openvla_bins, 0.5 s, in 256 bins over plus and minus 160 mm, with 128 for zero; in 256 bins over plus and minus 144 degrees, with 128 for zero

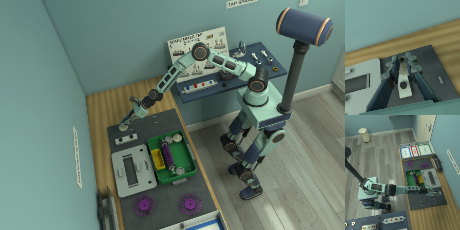R -299 48 1799, -73 58 38, -23 -72 65, 17. Base. Camera 1490, -10 -66 -74

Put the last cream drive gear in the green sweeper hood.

204 160 84 127 122 121 21 128 128 128
